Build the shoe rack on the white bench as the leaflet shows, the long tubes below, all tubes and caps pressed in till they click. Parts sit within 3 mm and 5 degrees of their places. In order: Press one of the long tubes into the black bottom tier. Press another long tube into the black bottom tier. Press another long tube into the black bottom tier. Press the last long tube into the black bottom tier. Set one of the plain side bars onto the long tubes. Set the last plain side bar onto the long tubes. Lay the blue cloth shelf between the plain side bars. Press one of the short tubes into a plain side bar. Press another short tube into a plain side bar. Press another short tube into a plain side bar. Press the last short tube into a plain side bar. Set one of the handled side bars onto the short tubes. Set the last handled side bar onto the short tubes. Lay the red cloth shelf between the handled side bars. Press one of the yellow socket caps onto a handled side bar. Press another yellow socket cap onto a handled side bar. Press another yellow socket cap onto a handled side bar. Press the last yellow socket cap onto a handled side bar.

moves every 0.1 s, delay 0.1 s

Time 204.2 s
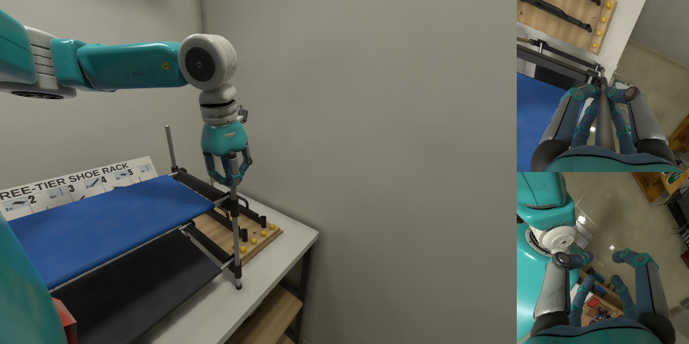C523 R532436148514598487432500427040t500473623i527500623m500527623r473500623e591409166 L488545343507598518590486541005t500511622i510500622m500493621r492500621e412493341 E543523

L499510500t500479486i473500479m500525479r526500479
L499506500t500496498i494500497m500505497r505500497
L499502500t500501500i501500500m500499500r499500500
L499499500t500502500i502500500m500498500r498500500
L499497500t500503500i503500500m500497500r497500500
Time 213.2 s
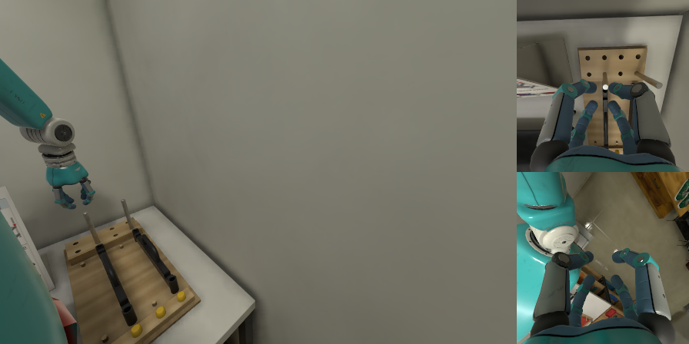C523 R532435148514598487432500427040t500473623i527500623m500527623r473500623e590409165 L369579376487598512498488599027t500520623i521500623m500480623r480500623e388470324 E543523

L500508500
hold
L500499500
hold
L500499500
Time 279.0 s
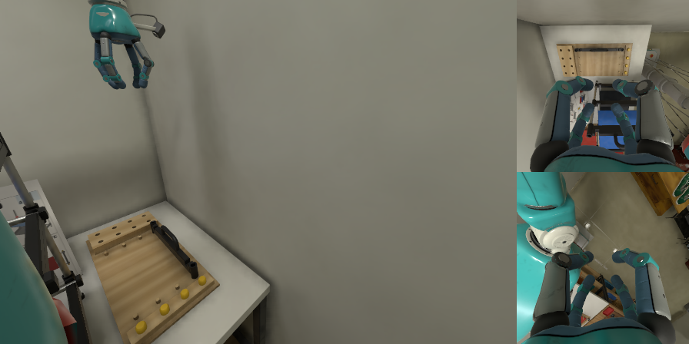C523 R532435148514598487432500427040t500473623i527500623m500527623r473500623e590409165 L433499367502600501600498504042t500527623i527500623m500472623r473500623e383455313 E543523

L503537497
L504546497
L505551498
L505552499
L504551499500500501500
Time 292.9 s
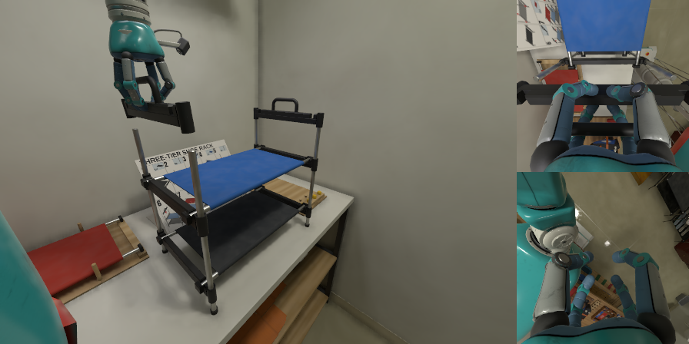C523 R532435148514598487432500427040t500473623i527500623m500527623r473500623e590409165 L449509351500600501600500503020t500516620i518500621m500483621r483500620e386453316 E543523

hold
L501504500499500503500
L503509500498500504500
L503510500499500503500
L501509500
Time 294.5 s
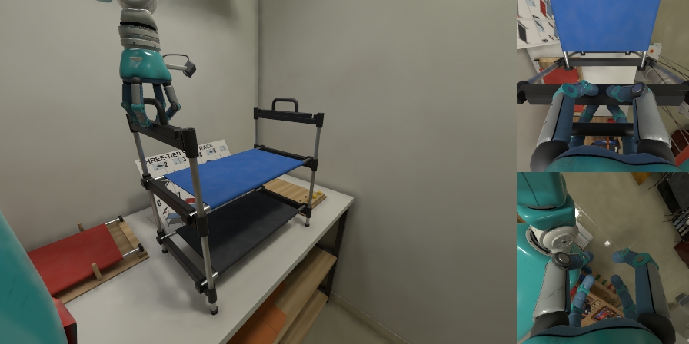C523 R532435148514598487432500427040t500473623i527500623m500527623r473500623e590409165 L450518351495600499600505503020t500516620i518500621m500483621r483500620e389453319 E543523

L500505499
L500505499
hold
hold
hold
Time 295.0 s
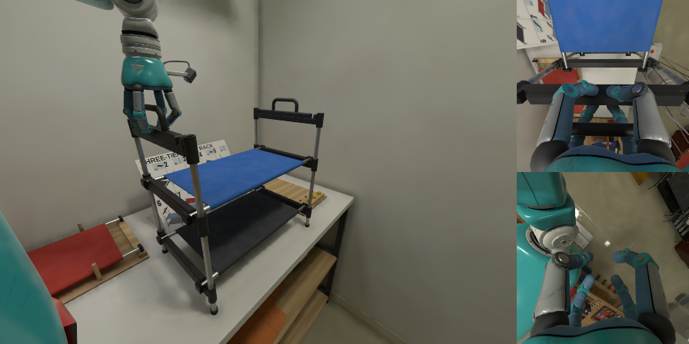C523 R532435148514598487432500427040t500473623i527500623m500527623r473500623e590409165 L450521351495600499600505503020t500516620i518500621m500483621r483500620e389453319 E543523

Lt500475481i463500468m500538467r536500469
L500499500t500490495i484500492m500516492r515500492
L500498500t500501500i501500500m500499500r499500500
Lt500502500i502500500m500498500r498500500
L500498499t500502500i504500500m500497500r497500500
L500498499500500500500t500503500i504500500m500496500r496500500
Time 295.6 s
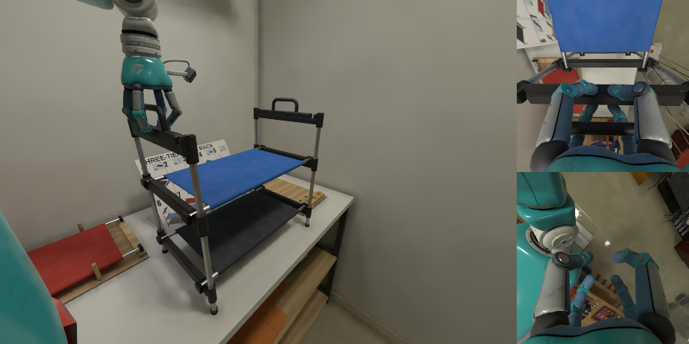C523 R532435148514598487432500427040t500473623i527500623m500527623r473500623e590409165 L450521351495600499600505503026t500519620i520500621m500480622r480500621e389453319 E543523

Lt500507501i507500501m500492500r493500501
Lt500510502i507500502m500492501r492500502
Lt500507502r494500502
Lt500505502i505500501m500496501r495500501
L500494500t500503501i505500501m500496501r496500501
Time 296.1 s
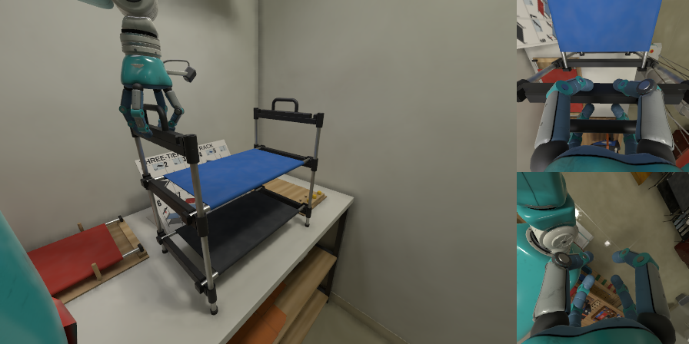C523 R532435148514598487432500427040t500473623i527500623m500527623r473500623e590409165 L450521351495600499600505503044t500529623i528500623m500471623r472500623e389453319 E543523

L500487500i504500500
L500478500m500498500r498500500
L500469499t500501500i501500500
L499459499500497500500
L497452499499493499500
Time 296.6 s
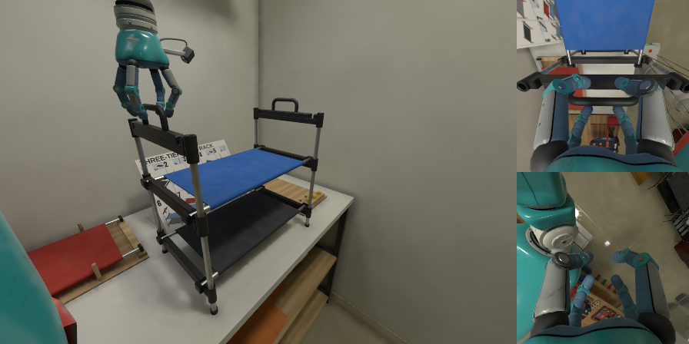C523 R532435148514598487432500427040t500473623i527500623m500527623r473500623e590409165 L450509351496600499600505504049t500531623i532500623m500469623r469500623e388452318 E543523

L492458496498491500500
L484470491497490502500e494503494
L475489487495488504500
L468506485494487505500
L465521484493485505500
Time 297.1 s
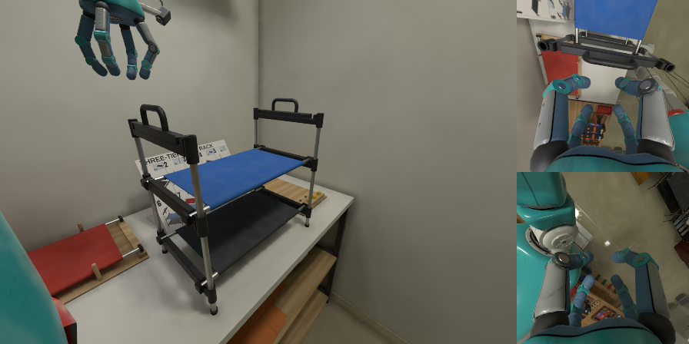C523 R532435148514598487432500427040t500473623i527500623m500527623r473500623e590409165 L441495346493599492597508522050t500532623i532500623m500468623r469500623e385453314 E543523

L466530485494485506500
L467536487496484506500
L469539489497484506500e488504479
L471540492499484505500e491504483
L472542494501485505500e493501485
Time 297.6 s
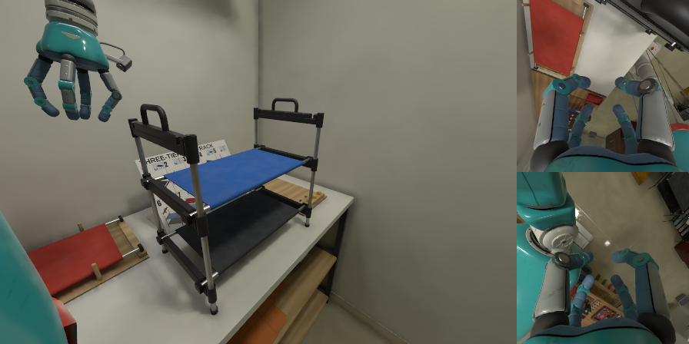C523 R532435148514598487432500427040t500473623i527500623m500527623r473500623e590409165 L423514339487597480585521549050t500532623i532500623m500468623r469500623e377455302 E543523

L475543498502485504500e497500492
L478544502503485503500
L481545508505485502500
L484545513507485501500
L487545517509485499500
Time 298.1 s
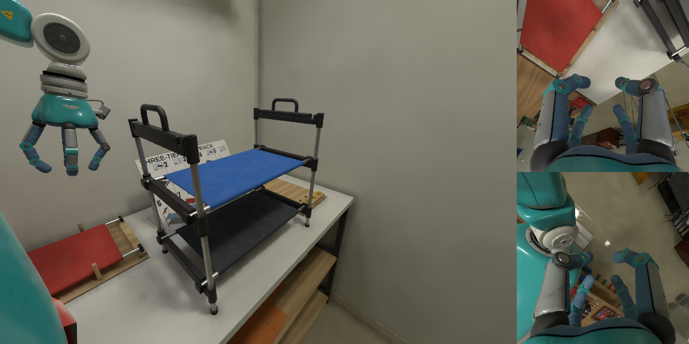C523 R532435148514598487432500427040t500473623i527500623m500527623r473500623e590409165 L411539340487597482566522572050t500532623i532500623m500468623r469500623e376455299 E543523

L490543520510485498500e507504517
L492542521510485498500e512502524
L493541522510485498500e518499530
L494541522510486497500e521501533
L496540522510486496500
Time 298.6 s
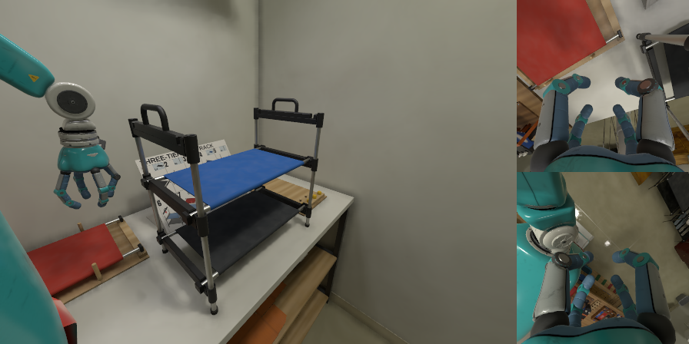C523 R532435148514598487432500427040t500473623i527500623m500527623r473500623e590409165 L406565353494600498540505592050t500532623i532500623m500468623r469500623e384456315 E543523

L497540522511485496500
L498541522510485496500e521522530
L498541521509486496500e519528526
L498543520509485496500e519534524
L499540517508486497500e517534519
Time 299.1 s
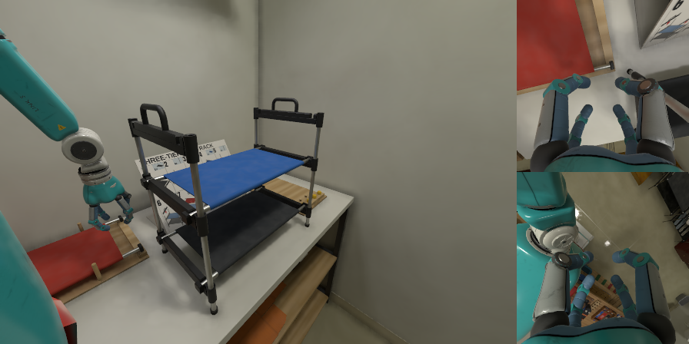C523 R532435148514598487432500427040t500473623i527500623m500527623r473500623e590409165 L404589365499599515512485598050t500532623i532500623m500468623r469500623e396469331 E543523

L499536512506488498500e511534512
L499528507504491498500
L499519503502494499500
L500510501
L500503500
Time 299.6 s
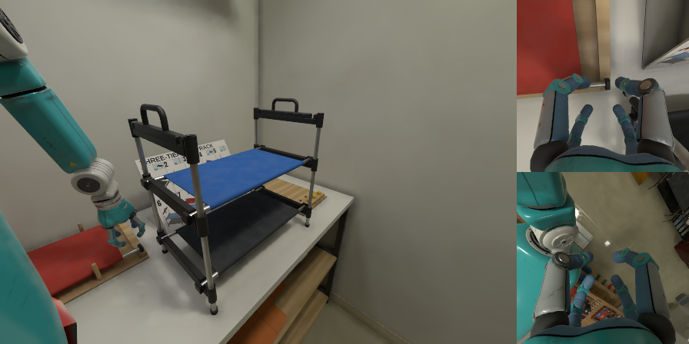C523 R532435148514598487432500427040t500473623i527500623m500527623r473500623e590409165 L404603369499598521498479598050t500532623i532500623m500468623r469500623e399481334 E543523

L499500500
hold
hold
L501503500500499500500
L502509499
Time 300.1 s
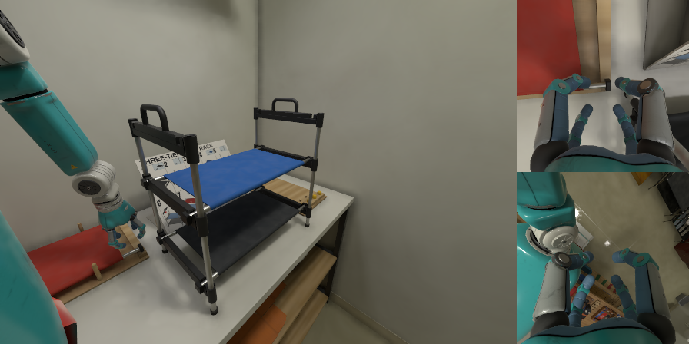C523 R532435148514598487432500427040t500473623i527500623m500527623r473500623e590409165 L404604369498598521498479598050t500532623i532500623m500468623r469500623e399483334 E543523

L502518499500499500500
L501525499
L502524499
L501518499
L500510500
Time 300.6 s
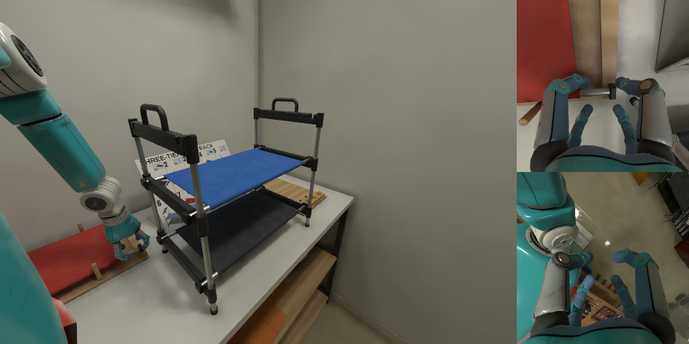C523 R532435148514598487432500427040t500473623i527500623m500527623r473500623e590409165 L405615369498598521496479598050t500532623i532500623m500468623r469500623e402493335 E543523

L499505500
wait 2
L500499500
hold
Lt500496500i496500500m500504500r504500500
Lt500495500i495500500m500505500r505500500
Lt500495500i495500500
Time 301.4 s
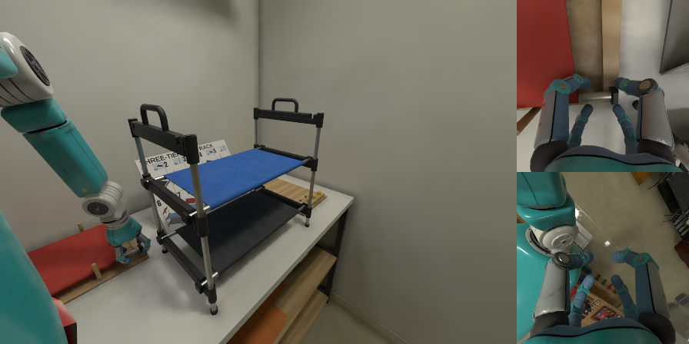C523 R532435148514598487432500427040t500473623i527500623m500527623r473500623e590409165 L405617369498598521497479598046t500530623i530500623m500470623r470500623e403496335 E543523

Lt500495500i495500500m500505500r505500500
Lt500495500i495500500m500505500r505500500
Lt500495500i495500500m500505500r505500500
Lt500501500i495500500m500505500r505500500
Li495500500m500505500r499500500
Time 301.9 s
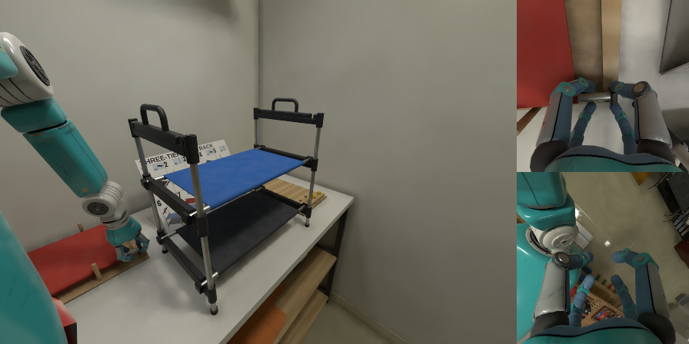C523 R532435148514598487432500427040t500473623i527500623m500527623r473500623e590409165 L405617369498598521497479598033t500523623i523500623m500477623r476500623e403496335 E543523

Lt500501500i495500500m500505500r499500500
Li495500500m500505500
Li495500500m500505500
Li495500500m500505500
Li494500500m500501500
Lt500482492i477500486m500523486r524500488
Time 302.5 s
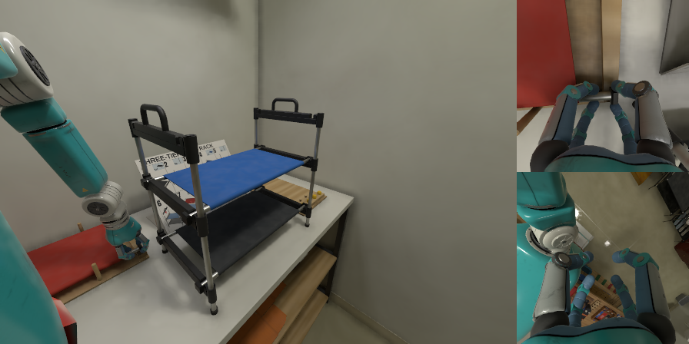C523 R532435148514598487432500427040t500473623i527500623m500527623r473500623e590409165 L405617369498598521497479598028t500525624i516500624m500483624r475500623e403496335 E543523

Lt500468479i461500463m500540464r542500468
Lt500461467i456500442m500545443r547500449
Lt500463469i457500445m500544447
Lt500465471i458500448r547500449
Li458500449m500543449
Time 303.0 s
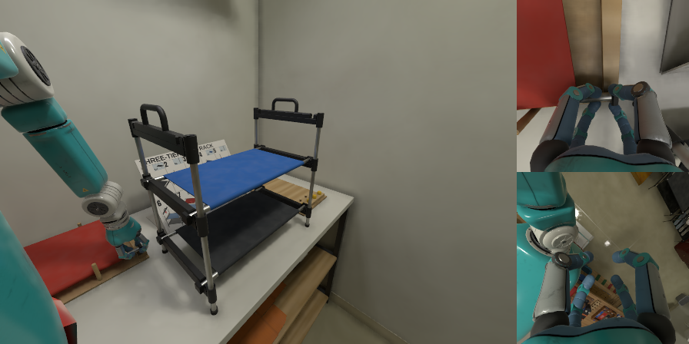C523 R532435148514598487432500427040t500473623i527500623m500527623r473500623e590409165 L405617369498598521497479598019t500519621i512500621m500487621r478500622e403496335 E543523

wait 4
L499499502
hold
Lt500466472r547500448
hold
hold
L500496502
L499492502
